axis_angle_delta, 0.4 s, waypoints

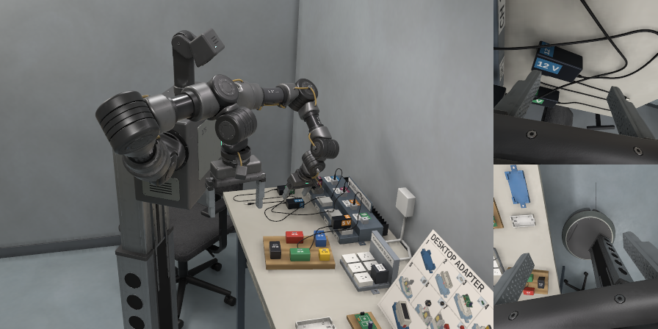R 331 -350 501, 0 0 -100, -77 -64 0, 110. L 283 518 79, -38 28 -88, -71 -70 8, 82. Base. Camera 716 -1465 1179, -28 86 -43, 95 31 1

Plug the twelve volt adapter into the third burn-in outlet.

right position: 0.0 0.0 0.0
left position: 0.3 2.5 -1.0; rotation: 0.69 0.09 -0.72 11.8
base: 0.0 0.0 0.0
